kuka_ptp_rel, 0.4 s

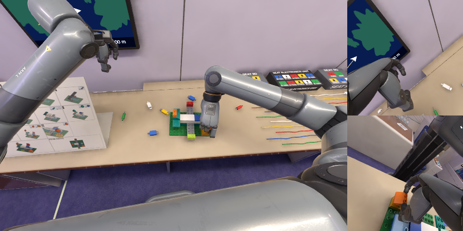R joints 33 62 -43 120 101 -101 -100, 385 -203 835, 4 -3 -100, -94 35 -5, 15, tips 17 24 108, 26 66 109, 6 45 63, -13 42 57. L joints 47 50 -31 118 47 -91 46, 595 144 1041, 1 0 -100, -99 17 -1, 25, tips 17 -18 108, 27 -75 109, 6 -44 75, -13 -40 67. Torso joints 621. Base. Head -9 56. Camera 120 -11 1364, 55 -9 -83, -16 -99 0

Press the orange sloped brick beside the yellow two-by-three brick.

R: PTP_REL {A1 -0.53, A2 0.04, A3 0.28, A4 0.01, A5 -0.24, A6 0.93, A7 0.22}
R: GRIP(0.0)
R: SET_thumb({thumb_x 1.1, thumb_y 0.9, thumb_z -0.3})
R: SET_ring({ring_x -0.2, ring_y 1.2, ring_z -0.7})
L: GRIP(24.8)
